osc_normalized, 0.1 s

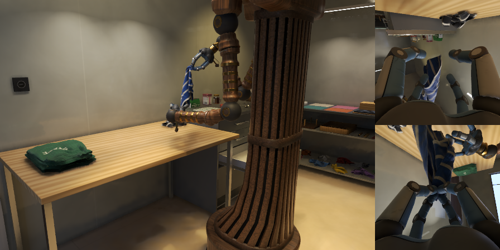R 583 -65 1298, 44 59 -67, -28 80 53, 8, tips 0 -13 174, 14 0 174, -1 14 174, -9 -3 172. L 589 67 980, 57 -82 -9, 55 46 -70, 83, tips 0 52 179, 51 0 179, 0 -51 179, -51 0 179. Base. Camera -762 1408 1319, 67 -71 -22, -72 -69 0

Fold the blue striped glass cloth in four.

[0.000, 0.000, 0.000, 0.000, 0.000, 0.000, 1.00, 0.000, 0.000, 0.000, 0.000, 0.000, 0.000, 0.000, 0.000, 0.000, 0.000, 0.000, 0.000, 0.000, 0.000, 0.000, 0.000, 0.000, 0.000, 0.14, 0.000, 0.000, 0.000, 0.000, 0.000, 0.000, 0.000, 0.000, 0.000, 0.000, 0.000, 0.000, 0.000, 0.000, 0.000]
